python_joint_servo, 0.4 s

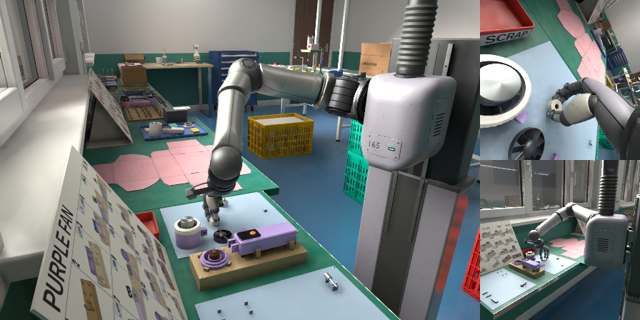R joints 110 39 45 97 92 89 -23, 461 -236 15, -3 7 -100, -29 -95 -6, 19, tips 13 24 105, 20 54 105, 5 57 105, -8 36 47. Torso joints 663. Base. Camera 878 379 448, -59 -73 -35, -78 63 1
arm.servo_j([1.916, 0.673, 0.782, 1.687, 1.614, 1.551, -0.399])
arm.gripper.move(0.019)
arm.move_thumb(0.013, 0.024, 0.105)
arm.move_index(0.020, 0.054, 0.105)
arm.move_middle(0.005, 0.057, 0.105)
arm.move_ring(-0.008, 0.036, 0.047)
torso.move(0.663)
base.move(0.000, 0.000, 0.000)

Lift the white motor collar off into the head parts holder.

arm.servo_j([1.908, 0.668, 0.781, 1.683, 1.612, 1.544, -0.396])
arm.gripper.move(0.004)
arm.move_thumb(0.014, 0.030, 0.104)
arm.move_index(0.019, 0.051, 0.105)
arm.move_middle(0.005, 0.054, 0.104)
